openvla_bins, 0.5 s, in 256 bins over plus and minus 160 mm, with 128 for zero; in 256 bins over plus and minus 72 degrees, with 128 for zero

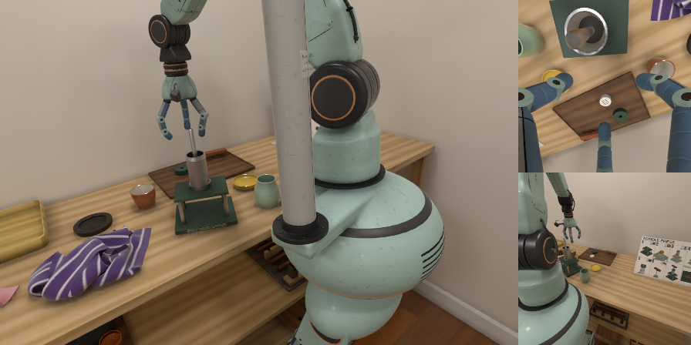R -203 -117 851, 5 89 45, -93 -13 35, 82, tips 0 -49 147, 42 25 147, -43 25 147. Base. Camera 1300, -7 -90 -44

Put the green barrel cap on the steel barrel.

99 144 220 124 81 103 149 128 128 128 128 128 128 128 128 128 128 128 128
